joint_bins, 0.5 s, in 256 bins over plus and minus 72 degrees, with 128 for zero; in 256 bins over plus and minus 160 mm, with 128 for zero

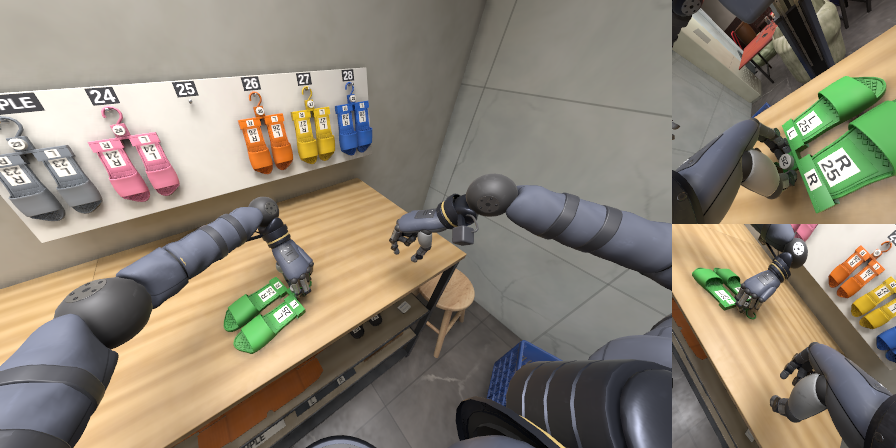R joints 109 95 -105 128 92 -57 -2, 409 -328 132, 0 0 -100, 82 58 0, 16, tips 15 25 125, 15 68 126, 7 43 75, -10 40 66, -21 39 59. L joints 78 -1 -87 51 114 -94 -108, 495 -63 17, 1 -3 -100, 93 36 0, 22, tips 15 -27 124, 23 -64 125, 6 -64 125, -10 -40 62, -21 -39 56. Torso joints 665. Base. Head -22 40. Camera 129 -32 536, 71 -29 -64, -38 -93 0

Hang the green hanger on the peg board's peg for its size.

128 128 128 128 128 128 128 42 128 128 128 128 128 128 128 128 128 128 128 128 128 128 128 142 134 134 138 132 124 142 19 128 128 128 128 128 128 128 128 128 128 128 126 128 128 126 128 128 128 128 128 128
